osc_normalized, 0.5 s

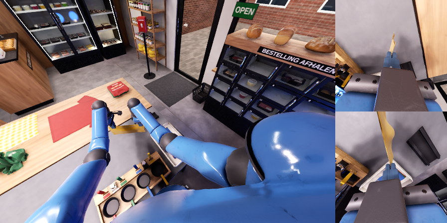R 614 -8 189, 0 0 -100, 96 -27 0, 2. L 667 186 189, -1 0 -100, 96 -27 0, 2. Base. Camera 104 -28 902, 60 -23 -77, -36 -93 0

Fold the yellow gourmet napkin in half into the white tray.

[0.000, 0.000, 0.000, 0.000, 0.000, 0.000, 1.00, 0.000, 0.000, 0.000, 0.000, 0.000, 0.000, 1.00, 0.173, -0.816, -0.254]
